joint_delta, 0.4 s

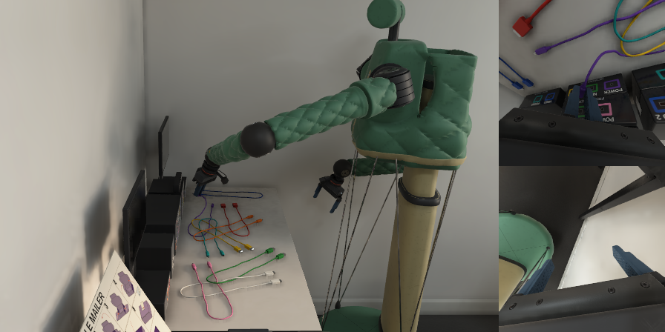R joints -48 9 -12 136 -17 -70 150, 246 -225 -5, 33 -15 -93, 68 -65 34, 110. L joints 72 31 -104 93 50 -50 52, 820 37 100, 39 -20 -90, 46 89 0, 11. Torso joints 870. Base. Camera 413 2043 889, 9 -95 -31, -99 -11 4

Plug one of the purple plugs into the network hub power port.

R500500500499500500500500 L475503545513427347778489 B500500500
